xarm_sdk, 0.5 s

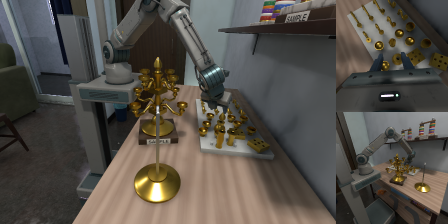R 597 -205 131, 32 56 -77, 87 -50 0, 51. Base. Camera 439 -885 439, -9 89 -45, 99 12 3
arm.set_servo_cartesian([597.1, -204.6, 130.6, -179.9, -39.8, 60.2])
arm.set_gripper_position(390)
base.move(0.0, 0.0, 0.0)

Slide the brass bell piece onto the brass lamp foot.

arm.set_servo_cartesian([608.2, -227.2, 96.2, -180.0, -39.6, 60.1])
